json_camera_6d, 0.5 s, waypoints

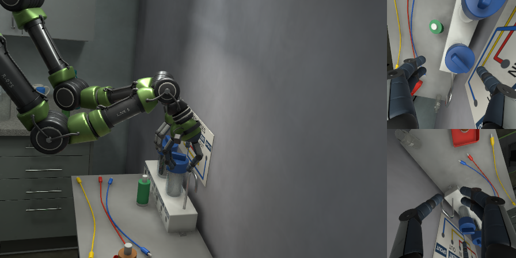R -38 109 1269, -13 92 36, -97 -20 15, 34, tips 0 -26 146, 12 24 146, -12 25 147. L -71 59 1500, -13 92 36, 87 -7 49, 97, tips 0 58 145, 12 -56 147, -12 -57 147. Base. Camera 881, 13 -92 -36
{"right": {"position": [-0.038, 0.109, 1.269], "rotation": [-0.206, 0.333, -0.920, -0.969, -0.199, 0.145], "gripper": 0.034, "thumb": [0.000, -0.026, 0.146], "index": [0.012, 0.024, 0.146], "middle": [-0.012, 0.025, 0.147]}, "left": {"position": [-0.071, 0.059, 1.500], "rotation": [-0.478, -0.379, 0.792, 0.868, -0.070, 0.491], "gripper": 0.097, "thumb": [0.000, 0.058, 0.145], "index": [0.012, -0.056, 0.147], "middle": [-0.012, -0.057, 0.147]}, "base": [0.000, 0.000, 0.000]}

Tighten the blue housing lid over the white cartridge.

{"right": {"position": [-0.038, 0.109, 1.269], "rotation": [-0.206, 0.334, -0.920, -0.969, -0.199, 0.145], "gripper": 0.034, "thumb": [0.000, -0.026, 0.146], "index": [0.012, 0.025, 0.146], "middle": [-0.012, 0.026, 0.147]}, "left": {"position": [-0.147, 0.038, 1.464], "rotation": [-0.478, -0.382, 0.791, 0.868, -0.067, 0.493], "gripper": 0.097, "thumb": [0.000, 0.057, 0.145], "index": [0.012, -0.057, 0.147], "middle": [-0.012, -0.057, 0.147]}, "base": [0.000, 0.000, 0.000]}
